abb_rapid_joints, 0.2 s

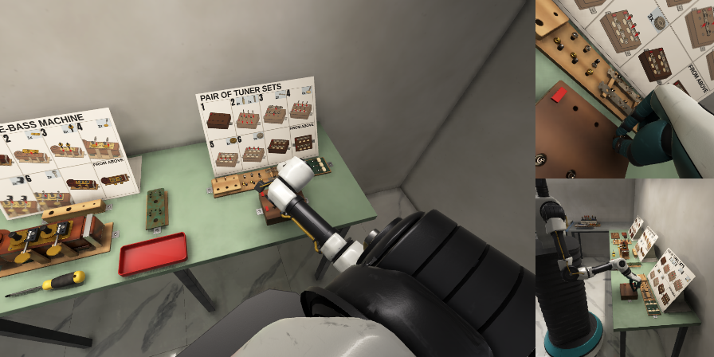R joints -4 22 97 -5 -64 27, 412 -426 56, -8 -19 -98, 92 -39 0, 0, tips 15 37 125, 16 54 126, 7 44 66, -10 41 60, -21 40 54. Torso joints 451. Base. Head -38 52. Camera 49 -51 747, 49 -38 -78, -62 -79 0
MoveAbsJ [-3.6,22.2,96.9,-5.0,-64.3,27.0], vmax, fine, tool0;
g_MoveTo 0.0;
Set_thumb [14.8,37.2,124.7];
Set_index [16.3,53.7,126.0];
Set_middle [6.7,43.7,66.0];
Set_ring [-10.3,41.0,59.6];
Set_little [-21.3,40.1,54.1];
Set_torso [450.7];
Set_base [0.0,0.0,0.0];
Set_head [-38.2,51.5];

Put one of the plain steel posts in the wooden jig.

MoveAbsJ [-3.5,22.1,96.8,-5.0,-64.2,27.0], vmax, fine, tool0;
g_MoveTo 0.3;
Set_thumb [14.8,35.2,124.7];
Set_index [16.3,55.7,126.0];
Set_middle [6.7,43.7,65.9];
Set_ring [-10.1,40.9,60.1];
Set_little [-20.8,39.5,54.6];
Set_base [0.0,-0.1,0.0];
